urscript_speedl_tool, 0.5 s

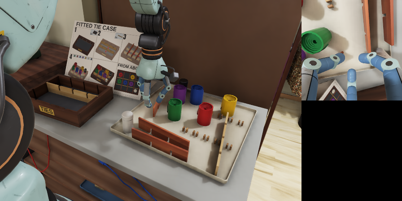R 7 391 626, 1 100 0, -98 1 -22, 30, tips 0 -23 147, 20 12 146, -20 12 146. Base. Camera 488, 1 53 85, 100 -1 0

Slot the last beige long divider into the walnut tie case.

speedl(in_tool([0.140, -0.190, 0.000, -0.01, 0.00, 0.61]), a=5)
rq_move(201)
set_thumb([0.000, 0.000, 0.000])
set_index([0.000, 0.000, 0.000])
set_middle([0.000, 0.000, 0.000])
set_base([0.000, 0.000, 0.000])
